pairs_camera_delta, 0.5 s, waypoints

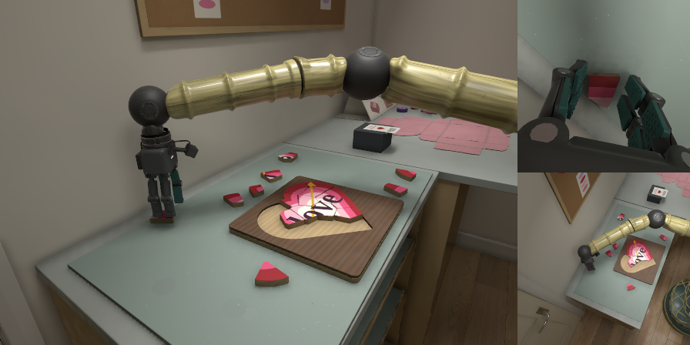R -217 73 763, 5 92 40, -7 40 -91, 53. Camera 417, -4 -92 -40

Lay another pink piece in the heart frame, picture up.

position x=+0 y=+15 z=+7 rotation rx=+0.1 ry=-0.2 rz=+0.6
